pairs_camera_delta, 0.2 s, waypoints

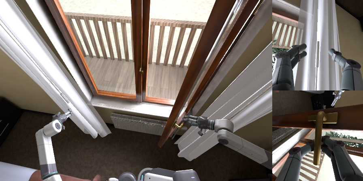R 313 193 960, -82 -7 57, -40 -64 -65, 0, tips 0 -4 143, 12 4 146, -12 -1 144. L -549 167 1115, -17 -29 94, -97 22 -11, 60, tips 0 39 146, 12 -38 147, -12 -38 147. Camera 2210, -3 -55 -83

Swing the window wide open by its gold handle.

R: position x=-1 y=+0 z=-2 rotation rx=-0.1 ry=+0.3 rz=-0.2 thumb thumb_x=+0 thumb_y=+19 thumb_z=-11 index index_x=+0 index_y=-8 index_z=-4 middle middle_x=+0 middle_y=-12 middle_z=-7 | L: position x=+0 y=+0 z=-1 rotation rx=+0.0 ry=-0.1 rz=+0.0 grip=+1 thumb thumb_x=+0 thumb_y=+0 thumb_z=+0 index index_x=+0 index_y=+0 index_z=+0 middle middle_x=+0 middle_y=+0 middle_z=+0
